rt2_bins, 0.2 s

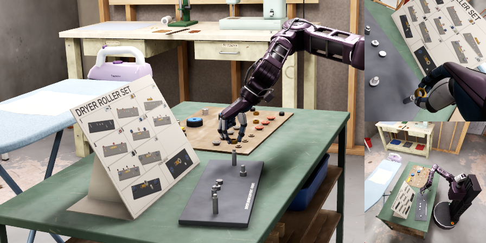R 487 -74 95, -1 0 -100, 97 26 0, 15, tips 13 24 104, 20 52 106, 5 51 105, -9 36 47, -18 35 43. Base. Camera 302 1554 609, 19 -94 -27, -98 -19 -5

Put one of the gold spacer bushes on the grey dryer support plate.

0 128 128 126 128 128 128 254 128 128 128 128 128 128 128 128 128 128 128 128 128 128 128 128 128 128
